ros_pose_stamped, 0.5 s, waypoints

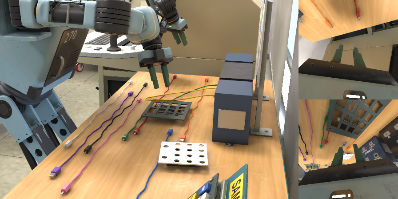R 473 -120 130, 33 -37 -87, 77 64 2, 32. L 447 414 177, 29 42 -86, -82 57 0, 32. Base. Camera 756 -1400 528, -23 92 -33, 97 25 0
right_pose: {position: {x: 0.4730, y: -0.1204, z: 0.1297}, orientation: {x: 0.410, y: 0.875, z: -0.102, w: 0.237}}
right_gripper: {position: 0.0320}
left_pose: {position: {x: 0.4471, y: 0.4140, z: 0.1766}, orientation: {x: -0.446, y: 0.855, z: 0.122, w: 0.234}}
left_gripper: {position: 0.0315}
base: {forward: 0.0000, left: 0.0000, turn_left: 0.000}

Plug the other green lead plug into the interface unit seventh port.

right_pose: {position: {x: 0.4130, y: -0.2534, z: 0.1063}, orientation: {x: 0.643, y: 0.722, z: -0.167, w: 0.195}}
left_pose: {position: {x: 0.4471, y: 0.4141, z: 0.1768}, orientation: {x: -0.446, y: 0.855, z: 0.122, w: 0.234}}
